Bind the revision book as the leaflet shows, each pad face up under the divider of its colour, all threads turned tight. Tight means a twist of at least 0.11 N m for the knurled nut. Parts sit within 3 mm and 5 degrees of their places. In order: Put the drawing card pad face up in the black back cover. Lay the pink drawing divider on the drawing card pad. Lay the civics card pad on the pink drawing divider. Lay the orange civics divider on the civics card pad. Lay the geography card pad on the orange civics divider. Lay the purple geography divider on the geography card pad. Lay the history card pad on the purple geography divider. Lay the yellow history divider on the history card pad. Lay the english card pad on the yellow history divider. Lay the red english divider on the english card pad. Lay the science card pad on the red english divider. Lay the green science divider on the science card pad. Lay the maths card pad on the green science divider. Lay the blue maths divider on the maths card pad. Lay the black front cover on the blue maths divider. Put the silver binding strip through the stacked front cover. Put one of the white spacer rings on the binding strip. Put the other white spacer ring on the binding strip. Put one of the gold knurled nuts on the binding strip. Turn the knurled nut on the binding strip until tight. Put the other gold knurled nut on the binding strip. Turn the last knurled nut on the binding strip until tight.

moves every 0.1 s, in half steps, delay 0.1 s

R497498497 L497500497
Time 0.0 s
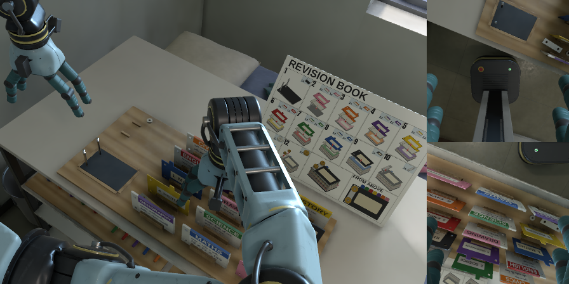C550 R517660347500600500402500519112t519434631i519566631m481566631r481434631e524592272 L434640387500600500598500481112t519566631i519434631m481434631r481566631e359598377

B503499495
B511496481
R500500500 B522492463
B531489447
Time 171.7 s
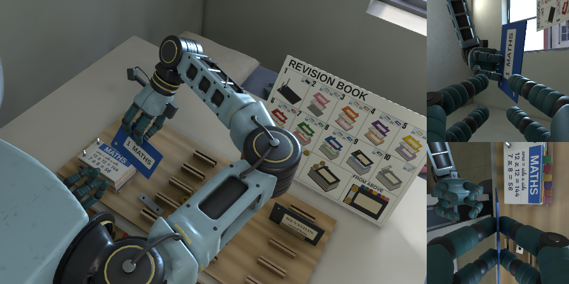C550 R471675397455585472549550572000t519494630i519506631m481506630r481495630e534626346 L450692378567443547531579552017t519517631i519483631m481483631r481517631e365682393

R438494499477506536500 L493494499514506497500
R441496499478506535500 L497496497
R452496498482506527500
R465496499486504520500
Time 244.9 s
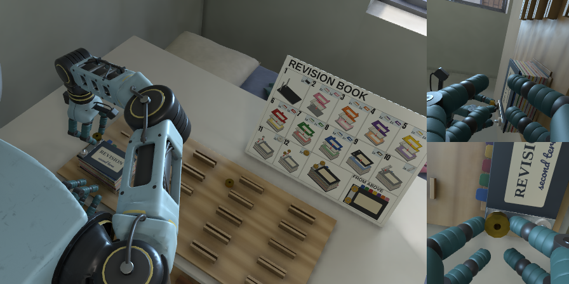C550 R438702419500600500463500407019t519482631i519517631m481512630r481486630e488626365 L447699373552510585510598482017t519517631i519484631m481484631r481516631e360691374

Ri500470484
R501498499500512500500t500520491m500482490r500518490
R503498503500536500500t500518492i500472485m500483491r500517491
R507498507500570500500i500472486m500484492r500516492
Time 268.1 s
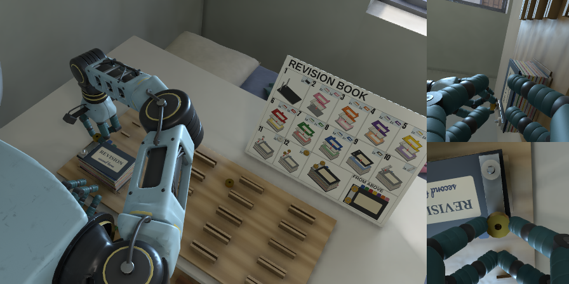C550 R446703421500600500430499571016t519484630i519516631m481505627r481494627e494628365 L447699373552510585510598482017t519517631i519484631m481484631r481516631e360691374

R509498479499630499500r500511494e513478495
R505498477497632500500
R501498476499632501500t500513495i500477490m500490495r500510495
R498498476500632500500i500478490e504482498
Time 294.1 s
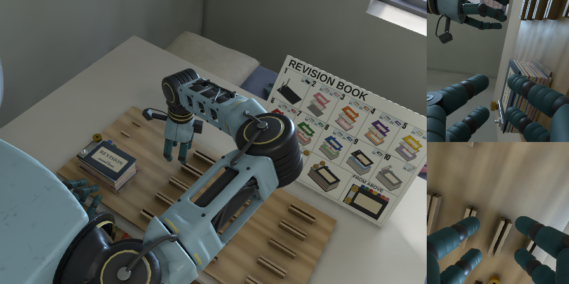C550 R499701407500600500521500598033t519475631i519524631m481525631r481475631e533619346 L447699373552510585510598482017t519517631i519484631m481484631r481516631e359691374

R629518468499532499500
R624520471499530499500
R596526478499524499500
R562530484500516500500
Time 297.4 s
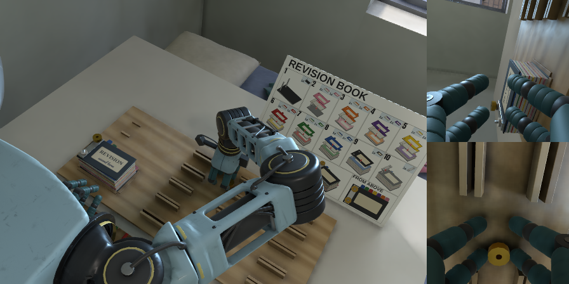C550 R527719401501600500545500589018t519483631i519518631m481520631r481483631e543627335 L447699373552510585510598482017t519517631i519484631m481484631r481516631e359691374

Rt500504498i500495498m500495498r500507497
R499492499t500501500i500499500m500496500r500502499
R499478499m500495500
R489458500500488500500t500498501r500501500
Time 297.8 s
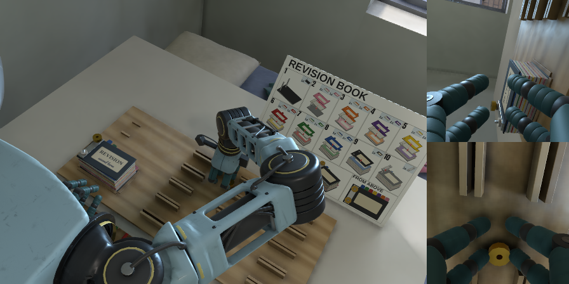C550 R527719401501600500545500589012t519486630i519514630m481519631r481484631e543627335 L447699373552510585510598482017t519517631i519484631m481484631r481516631e359691374

R469442501500468500500t500499500m500494500r500502500
R446444501500440500500
R425456503500416500500m500494499r500504499e485480519
R414472504499400501500r500505499e478488529
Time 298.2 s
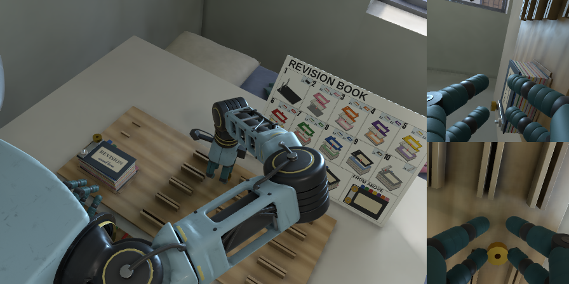C550 R523711401501600500529499596015t519484631i519515631m481517632r481482632e543623334 L447699373552510585510598482017t519517631i519484631m481484631r481516631e359691374

R407480505499394501500m500495498e474490533
R407482505499392501500r500506498
R405482504500392500500m500495497r500507498
R405484504500392500500m500494497
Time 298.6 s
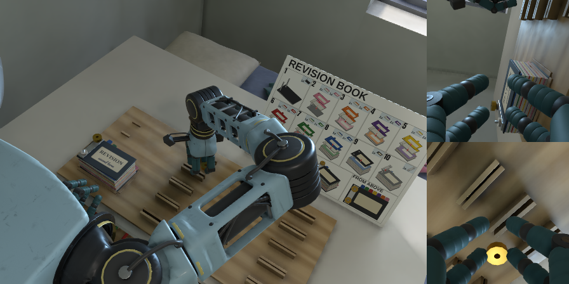C550 R508706402500600500468500595015t519484631i519515631m481516632r481482632e539621339 L447699373552510585510598482017t519517631i519484631m481484631r481516631e359691374

R405484504500392500500r500507498e463500539
R407482505500392500500r500508498e460498539
R407482505500392500500e460498536
R405482504500392500500r500508497e456500538
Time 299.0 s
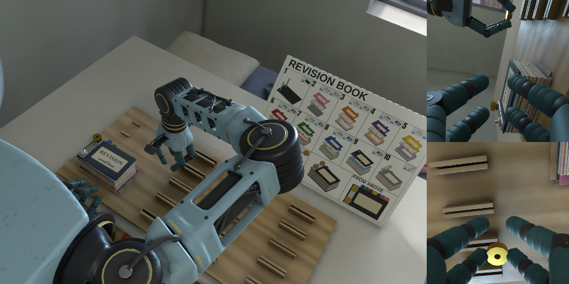C550 R491704403501600500417501556015t519484631i519515631m481517631r481482632e533621346 L447699373552510585510598482017t519517631i519484631m481484631r481516631e359691374

R405482504499392501500m500493498r500509497e454504537
R405482504499392501500e447502538
R407484505499392501500e447504535
R407484505501392501500m500492497r500509497e446506534
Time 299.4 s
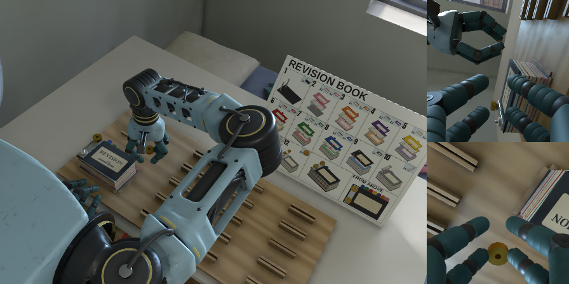C550 R475701405500600499400500494015t519484631i519515631m481517631r481483632e525621352 L447699373552510585510598482017t519517631i519484631m481484631r481516631e359691374

R407482502501392501500e441504533
R407482502501392501500m500491497
R407482502500392500500r500510496
R408484504501394501500m500491497
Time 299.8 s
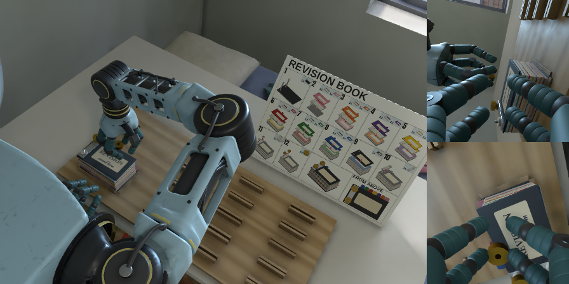C550 R459698406500600500425500434015t519484631i519515631m481517631r481483632e515622358 L447699373552510585510598482017t519517631i519484631m481484631r481516631e359691374

R410486505501396501500m500490497e434510523
R422494503501410501500r500510496e437510520
R442508500501432501500e451510514
R465516499501458501500r500511496e470514508
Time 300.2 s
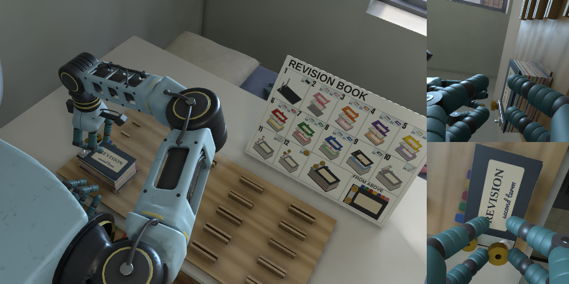C550 R443695407500600499477499403015t519484631i519515631m481517631r481483631e503624363 L447699373552510585510598482017t519517631i519484631m481484631r481516631e359691374

Rm500489496
hold
Rm500488496
hold
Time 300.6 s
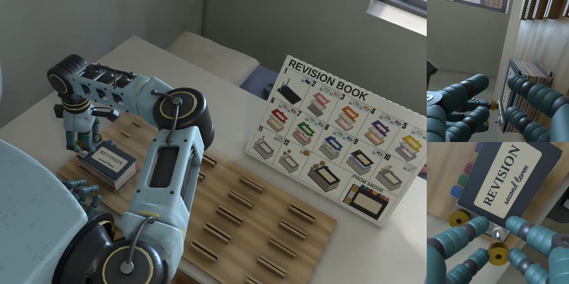C550 R439698407500600500496500400015t519484631i519515631m481517631r481484631e499626364 L447699373552510585510598482017t519517631i519484631m481484631r481516631e359691374

hold
Rm500487496r500511496
Rr500512496
R503500497
R504500496m500487496
hold
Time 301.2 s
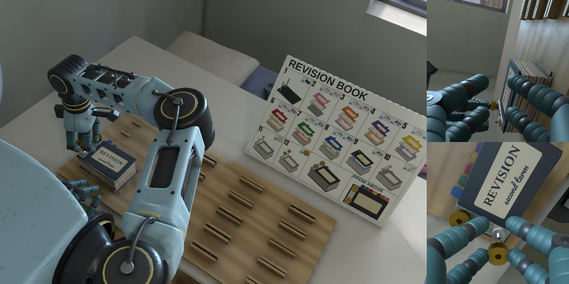C550 R439698407500600500495500400015t519484631i519515631m481517632r481483631e500626364 L447699373552510585510598482017t519517631i519484631m481484631r481516631e359691374

Rm500486495
R500498497r500513496
hold
hold
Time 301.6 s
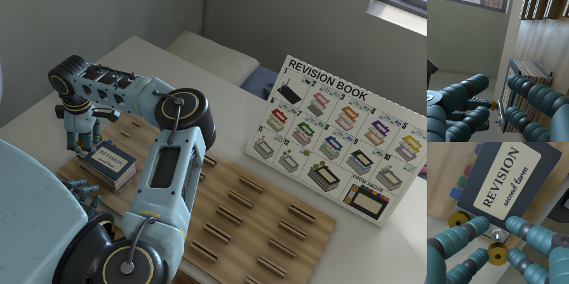C550 R439698407500600500495500400015t519484631i519515631m481517632r481483631e500626364 L447699373552510585510598482017t519517631i519484631m481484631r481516631e359691374

R504504496m500486495r500514495
R507510496
R508512497
R506510497m500485494r500515495
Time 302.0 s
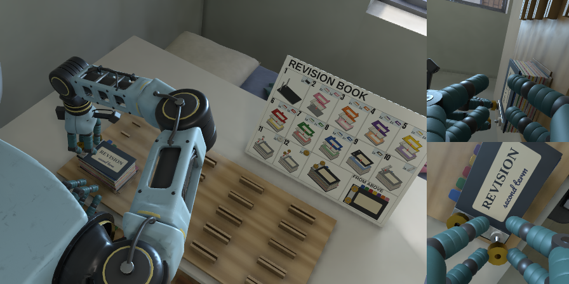C550 R440699407500600500495500400015t519484631i519515631m481516632r481483632e500626364 L447699373552510585510598482017t519517631i519484631m481484631r481516631e359691374

R503508497
R503508497
R501508499r500515494
R501508499
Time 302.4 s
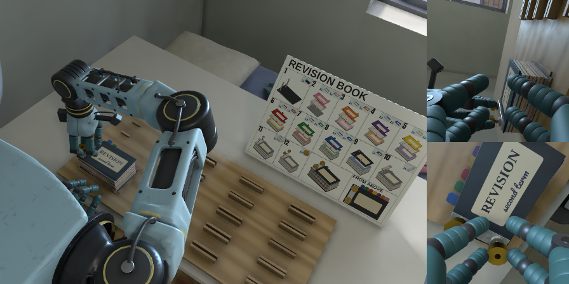C550 R440701407500600500495500400015t519484631i519515631m481516631r481483632e501627364 L447699373552510585510598482017t519517631i519484631m481484631r481516631e359691374

Rr500516494
hold
Rr500516493
hold
Rm500484493
R500500497500504500500r500517493
R500502494500522500500
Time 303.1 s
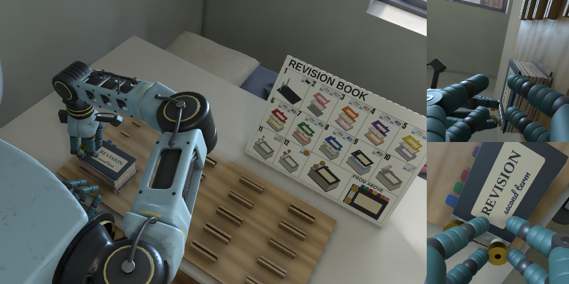C550 R440702407500600500495500400015t519484631i519515631m481516631r481483631e501628364 L447699373552510585510598482017t519517631i519484631m481484631r481516631e359691374

R500504489501548499500
R498504484501584499500e500494500
R494504480500614500500e496490502
R491504480500632500500r500518492e494486500
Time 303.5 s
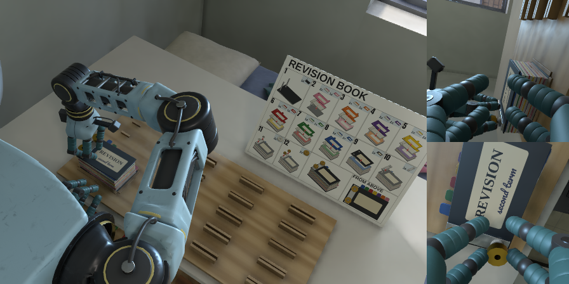C550 R440702406500600500471500404015t519484631i519515631m481516631r481483631e501627364 L447699373552510585510598482017t519517631i519484631m481484631r481516631e359691374

R487502482500638500500e490490502
R484502485500640500500e486494503
R480502489499640501500m500483494e483496503
R479502493499640501500r500518493e476496505
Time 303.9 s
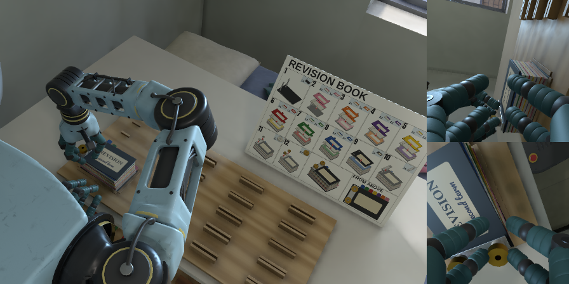C550 R438702403500600501411501454015t519484631i519515631m481517631r481484631e500625364 L447699373552510585510598482017t519517631i519484631m481484631r481516631e359691374

R479502496499640501500e473494505
R479502502500640500500e476494502
R480502506500640500500e476496502
R485502510500640500500m500482494e472496504
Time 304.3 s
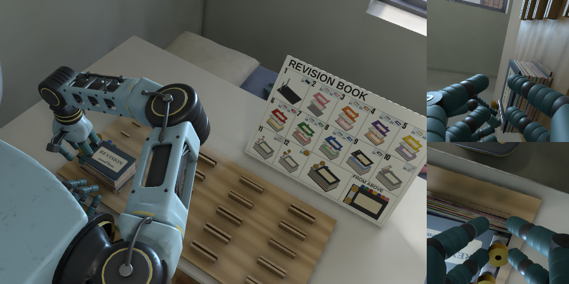C550 R434702403500600500406500535015t519484631i519515631m481517631r481484631e496624364 L447699373552510585510598482017t519517631i519484631m481484631r481516631e359691374

R488502513499640501500r500519493e476496502
R490502516500640500500e477496501
R493502519501640501500m500481493e480496501
R499502518501640501500e489512503
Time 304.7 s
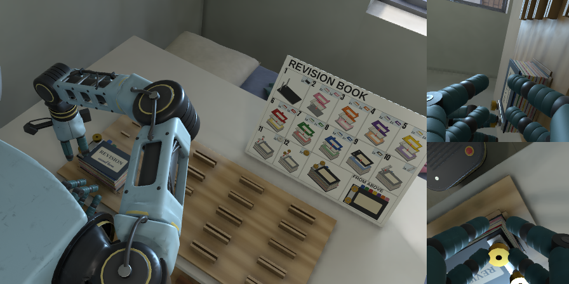C550 R432702405500600500464500593015t519484631i519515631m481517632r481484631e492623365 L447699373552510585510598482017t519517631i519484631m481484631r481516631e359691374

R503502520501640501500
R508504518501640501500m500480492
R512504517500636500500
R513502512500616500500
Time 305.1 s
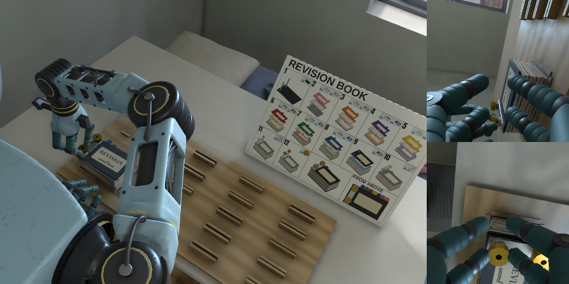C550 R432702409500600500545500589015t519484631i519515631m481517632r481484631e490624365 L447699373552510585510598482017t519517631i519484631m481484631r481516631e359691374

R512502508500590500500m500479492e499492499
R509502503503554500500e500492500
R504502498503526500500
hold
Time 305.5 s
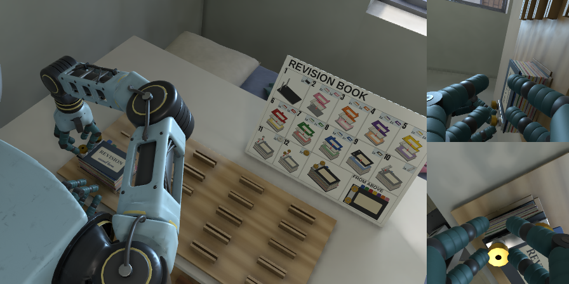C550 R433702411500600499587500550015t519484631i519515631m481517631r481484631e489623365 L447699373552510585510598482017t519517631i519484631m481484631r481516631e359691374

Rm500479491
hold
Rt500494500i500506500m500484492r500512493
Rt500493500i500507500m500486493r500510494
Rm500488493r500509494
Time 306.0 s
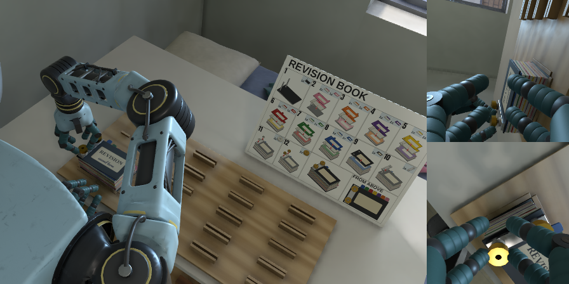C550 R434702411500600500589500546017t519483631i519516631m481517631r481484631e490623365 L447699373552510585510598482017t519517631i519484631m481484631r481516631e359691374

R500502497m500489494r500509495
Rm500490495r500508496
Rm500491496r500507497
Rm500492497r500506498
Rm500493497r500505498
Rm500494498r500504499
Rm500495498r500502499
Rm500496499r500501500
Rm500496500
R500498497500498500500m500497500r500500501
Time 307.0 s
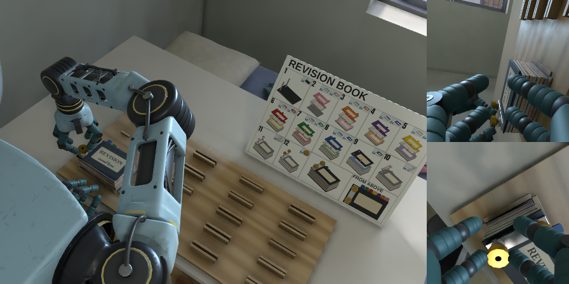C550 R434703411500600500588500547029t519477631i519522631m481518629r481482629e490623365 L447699373552510585510598482017t519517631i519484631m481484631r481516631e359691374

R497498497500480500500m500498500r500499501
R491500495500454500500m500499500r500498501
R488500489500418500500m500500501r500498501
R487500485500392500500m500501501r500497501e500506500
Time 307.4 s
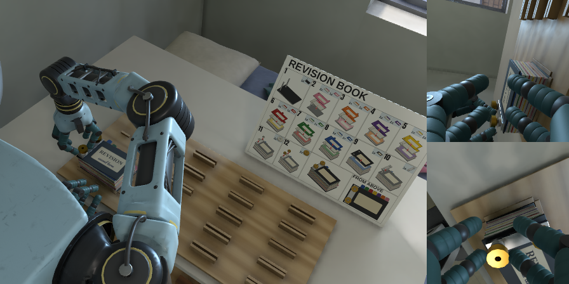C550 R433702411500600500580500560029t519477631i519522631m481518630r481481630e489624365 L447699373552510585510598482017t519517631i519484631m481484631r481516631e359691374

R491500480500376500500m500501501e506504500
R492500479500370500500m500501500e508506500
R498498476499368501500m500502500r500498500e513508501
R502498477499368501500m500503500e514502500
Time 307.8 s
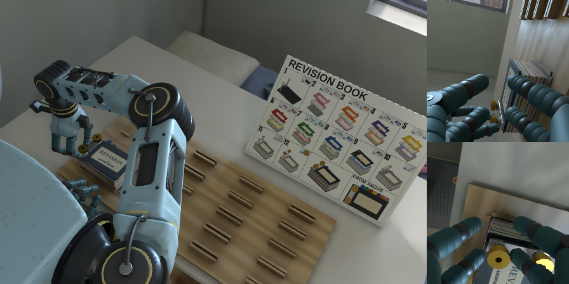C550 R431703408500600501518499598029t519477631i519522631m481520631r481479631e490625365 L447699373552510585510598482017t519517631i519484631m481484631r481516631e359691374

R507498479500368500500
R509500479500368500500
R512498481499368499500
R515500484499368499500e523506497
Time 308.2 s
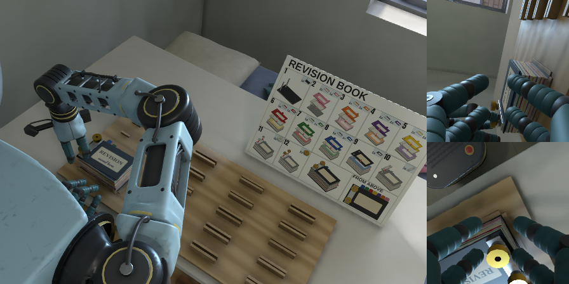C550 R432702404500600500442500582029t519477631i519522631m481522631r481477631e493625365 L447699373552510585510598482017t519517631i519484631m481484631r481516631e359691374

R520500488500368500500e521504498
R520500491500366500500e523504497
R521498495500366500500e518504498
R521498498499368499500e517504497
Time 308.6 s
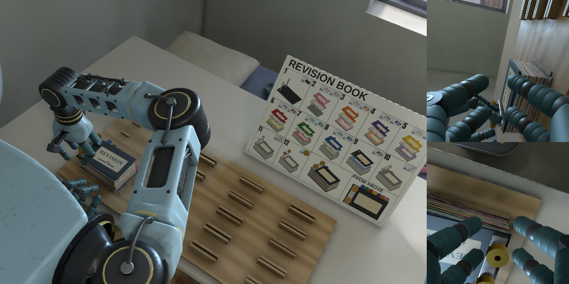C550 R435703403500600500401500515029t519477631i519522631m481523631r481477631e497626364 L447699373552510585510598482017t519517631i519484631m481484631r481516631e359691374

R521498504499368499500e513508498
R519500507500368500500e514506497
R516500510500368500500
R514500511500372500500
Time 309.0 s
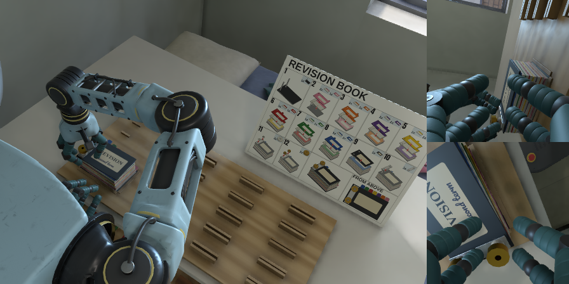C550 R438702404500600500420500440029t519477631i519522631m481523631r481477631e500627364 L447699373552510585510598482017t519517631i519484631m481484631r481516631e359691374

R510498512501390499500
R507498510500414500500
R503498506500448500500
hold
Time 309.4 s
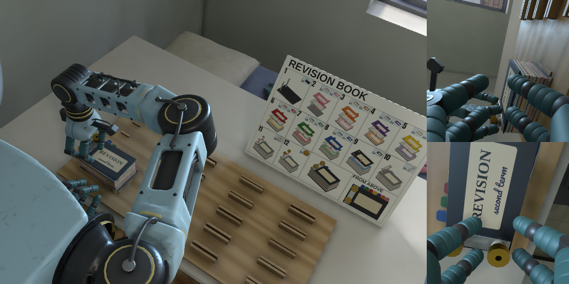C550 R440702406500600499471499404029t519477631i519522631m481523631r481477631e501629364 L447699373552510585510598482017t519517631i519484631m481484631r481516631e359691374

hold
hold
hold
Rt500505500i500495500m500495500r500505500
hold
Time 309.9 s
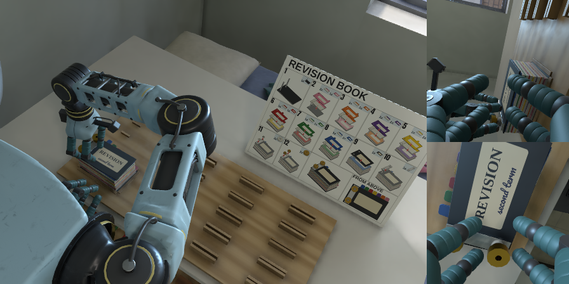C550 R440702406500600499477499403029t519478631i519522631m481523631r481477631e501630364 L447699373552510585510598482017t519517631i519484631m481484631r481516631e359691374

Rm500495500
Rm500498500
Rt500505498i500492497m500492497r500508497
Rt500511496i500484493m500482493r500517493
Rt500515493i500478489m500476488r500524489
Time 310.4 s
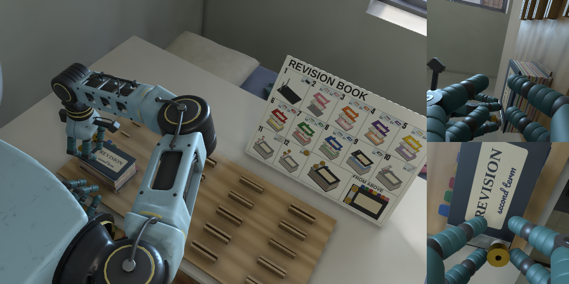C550 R440702406500600499477500403017t519483631i519517631m481518631r481482631e501630364 L447699373552510585510598482017t519517631i519484631m481484631r481516631e359691374

Rt500510495i500483492m500477489r500522490
Rt500503499i500493498m500480492r500519492
Rt500497502i500503502m500489496r500510496
R501498496501512501500t500492503i500511504m500497499r500502499e499494501
R500498492501532501500i500510504
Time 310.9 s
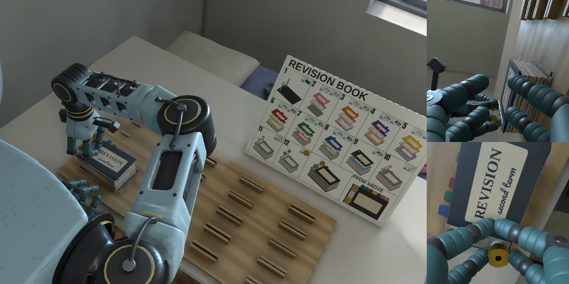C550 R440703406500600499477499403000t519491628i519504626m481517630r481484630e501630364 L447699373552510585510598482017t519517631i519484631m481484631r481516631e359691374

R497500489500564500500t500495503i500509504m500498501r500501501
R493500485500596500500r500502501e497490500
R488500483500618500500t500500501m500497500r500503501
R485500483500628500500m500496500
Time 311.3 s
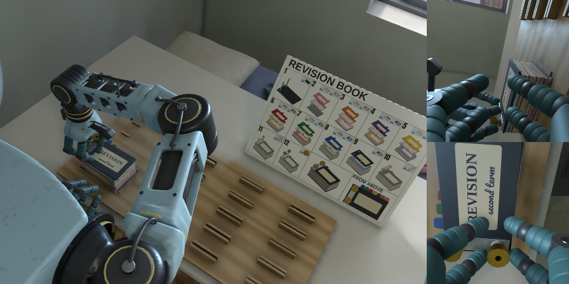C550 R439703405500600500447500415014t519484631i519514630m481518632r481482631e501629364 L447699373552510585510598482017t519517631i519484631m481484631r481516631e359691374

R483500486500632500500m500495499r500504500
R481500491500634500500r500505499e483494503
R480500495500634500500m500495498e480492503
R480500498500632500500m500494498r500506498e477490503
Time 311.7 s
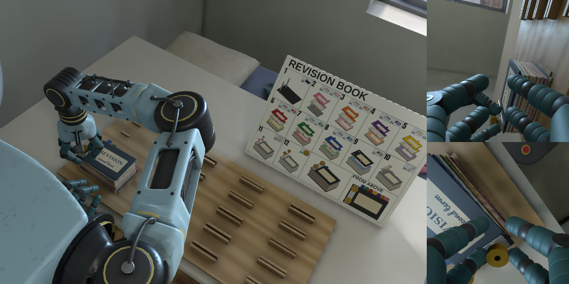C550 R437703403500600500403500477014t519484631i519515631m481518632r481482632e499627364 L447699373552510585510598482017t519517631i519484631m481484631r481516631e359691374

R482500502500632500500e477496503
R482500505500632500500m500494498r500507498e475496503
R485498510501632501500
R486498512501632501500m500493498r500507498
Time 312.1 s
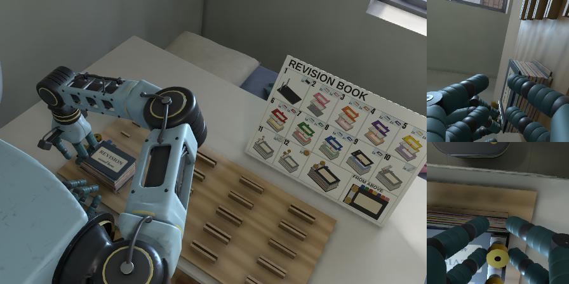C550 R433703403501600500416501554014t519484631i519515631m481517632r481482632e495626364 L447699373552510585510598482017t519517631i519484631m481484631r481516631e359691374

R490498516501632501500r500508498
R493500516501632501500r500508497e482496502
R498500517501632501500m500492497e482492502
R500498517501634501500r500509497e484492502
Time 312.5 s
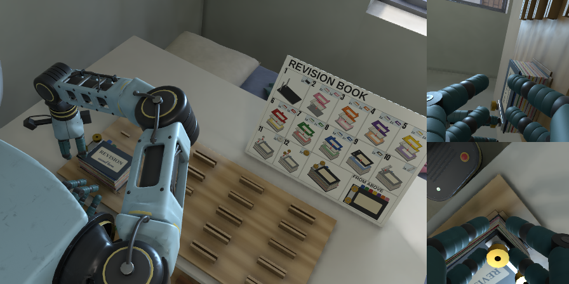C550 R431703406500600500480500598014t519484631i519515631m481517632r481483632e492626365 L447699373552510585510598482017t519517631i519484631m481484631r481516631e359691374

R505498518500634500500m500491497e490494499
R509498517500632500500r500509497e492494500
R512498514501620499500m500490497
R510498510501600499500
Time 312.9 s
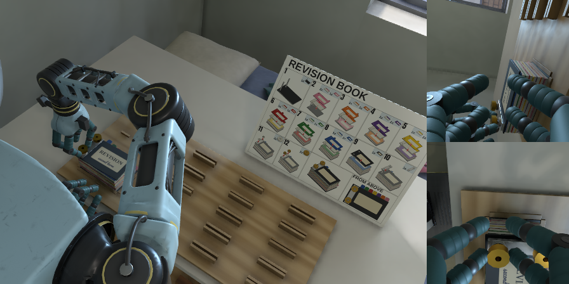C550 R432703410500600499556501583014t519484631i519515631m481518632r481483632e490625365 L447699373552510585510598482017t519517631i519484631m481484631r481516631e359691374

R507498504503568500500m500489496
R504498501501536501500r500510496
hold
Rm500488496
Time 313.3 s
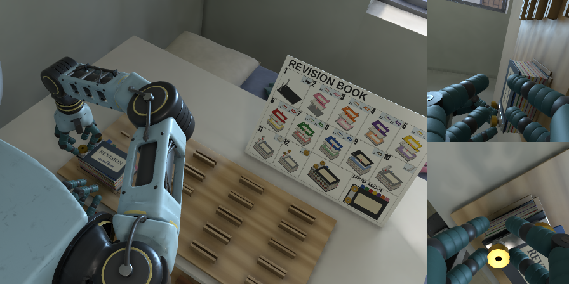C550 R433703411500600500588500547014t519484631i519515631m481518632r481483632e490624365 L447699373552510585510598482017t519517631i519484631m481484631r481516631e359691374

hold
Rr500510496
Rt500493500i500507500m500495496r500503497
Rm500496496r500501497
Rm500497496r500501497
